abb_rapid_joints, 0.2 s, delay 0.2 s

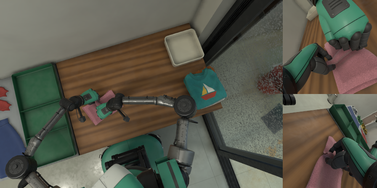R joints 100 35 -109 103 110 -38 -55, 440 17 23, 15 5 -99, -27 96 0, 1, tips 15 36 123, 16 58 124, 6 45 62, -10 43 56, -22 42 51. L joints 91 41 -98 91 104 -43 -35, 531 53 22, 0 -1 -100, -26 96 -1, 2, tips 18 -33 125, 20 -55 127, 6 -44 67, -9 -40 60, -21 -40 55. Torso joints 203. Base. Camera 301 -155 1164, 16 -5 -99, -32 -95 0
T_ROB_R: MoveAbsJ [99.8,35.2,-109.4,103.3,109.9,-38.2,-54.5], vmax, fine, tool0;
T_ROB_R: g_MoveTo 0.6;
T_ROB_R: Set_thumb [15.2,36.0,123.5];
T_ROB_R: Set_index [16.4,58.4,124.4];
T_ROB_R: Set_middle [6.3,44.7,62.4];
T_ROB_R: Set_ring [-9.8,42.6,55.6];
T_ROB_R: Set_little [-21.9,42.0,50.9];
T_ROB_L: MoveAbsJ [91.1,40.8,-98.0,90.8,104.0,-43.1,-34.5], vmax, fine, tool0;
T_ROB_L: g_MoveTo 1.8;
T_ROB_L: Set_thumb [17.6,-32.6,125.1];
T_ROB_L: Set_index [19.5,-55.2,126.8];
T_ROB_L: Set_middle [6.1,-43.6,67.4];
T_ROB_L: Set_ring [-9.5,-39.8,60.0];
T_ROB_L: Set_little [-21.1,-39.5,54.5];
Set_torso [203.1];
Set_base [0.0,0.0,0.0];

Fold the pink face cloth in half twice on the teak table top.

T_ROB_R: MoveAbsJ [101.5,36.0,-107.9,104.6,110.6,-40.2,-53.3], vmax, fine, tool0;
T_ROB_R: g_MoveTo 0.0;
T_ROB_R: Set_thumb [17.0,47.5,119.5];
T_ROB_R: Set_index [18.0,47.4,120.4];
T_ROB_R: Set_middle [6.3,44.6,63.1];
T_ROB_R: Set_ring [-10.1,41.9,56.0];
T_ROB_R: Set_little [-21.4,41.4,50.6];
T_ROB_L: MoveAbsJ [92.7,41.5,-96.9,92.1,104.2,-45.0,-33.2], vmax, fine, tool0;
T_ROB_L: g_MoveTo 0.0;
T_ROB_L: Set_thumb [16.5,-50.0,119.3];
T_ROB_L: Set_index [19.5,-37.0,119.6];
T_ROB_L: Set_middle [6.1,-44.7,63.5];
T_ROB_L: Set_ring [-9.5,-40.8,57.0];
T_ROB_L: Set_little [-21.1,-40.6,51.9];
Set_base [0.0,0.2,0.0];
